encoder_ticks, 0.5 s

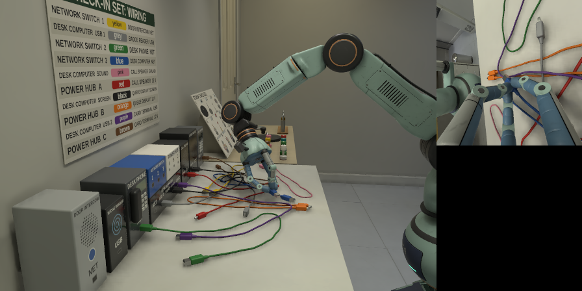R joints 8 30 84 27 89 30, 427 51 48, -46 50 -74, 50 -55 -67, 3, tips 0 -2 143, 14 4 146, -12 4 146. Torso joints 115. Base. Camera 393 1000 381, 18 -96 -22, -98 -19 -1
2136,2393,3009,2355,3058,2391,3,0,-2,143,14,4,146,-12,4,146,115,0,0,2048

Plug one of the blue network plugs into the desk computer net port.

2069,2287,3175,2622,2842,2605,0,0,3,140,-3,-2,137,6,-3,136,115,0,0,2048
